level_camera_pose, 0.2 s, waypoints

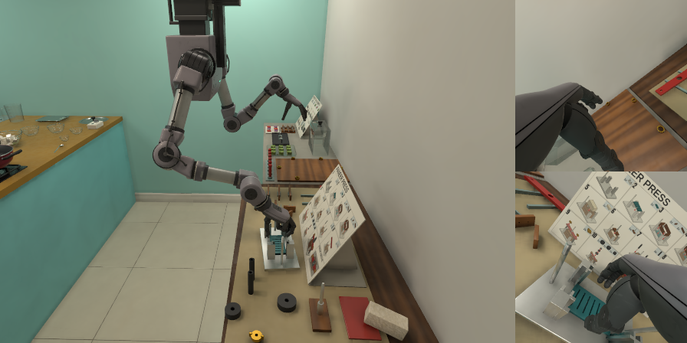R 81 709 998, 0 100 0, 100 0 7, 61, tips 15 8 124, 24 84 125, 5 84 125, -12 42 58, -28 39 53. L 201 452 1701, 0 100 0, -100 0 5, 96, tips 15 12 123, 26 -105 124, 5 -106 125, -16 -106 122, -40 -102 103. Base. Camera 788, 0 41 91, 100 0 0
R520677499500600500600500507061t500500500i500500500m500500500r500500500l500500500 L550613675500600500400500505096t500500500i500500500m500500500r500500500l500500500 B500500500

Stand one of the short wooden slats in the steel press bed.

R520671500500600500600500507062t499500500i500501500m500501500r500499506l500499505
